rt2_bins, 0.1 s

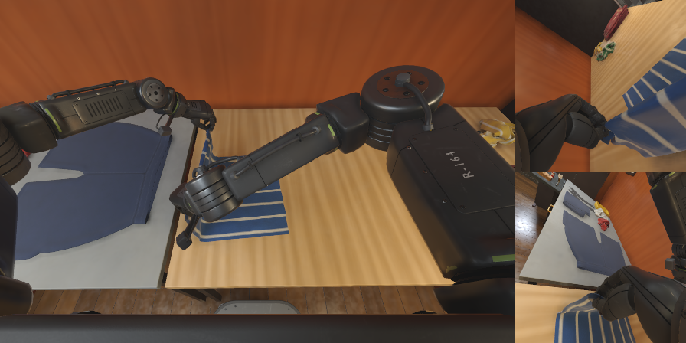R 336 153 982, 0 0 -100, 56 83 0, 0, tips 14 40 102, 18 50 106, 6 45 104, -11 42 102, -23 43 92. L 628 158 977, 26 -1 -96, -30 95 -9, 0, tips 15 -39 102, 19 -49 106, 7 -43 104, -11 -40 102, -23 -42 92. Base. Head 0 54. Camera 127 2 1446, 58 0 -82, 0 -100 0

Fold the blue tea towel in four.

0 129 123 127 128 128 125 255 128 128 128 128 128 128 128 128 128 128 128 128 128 128 128 128 124 126 128 128 128 255 128 128 128 128 128 128 128 128 128 128 128 128 128 128 128 128 128 128 128 128
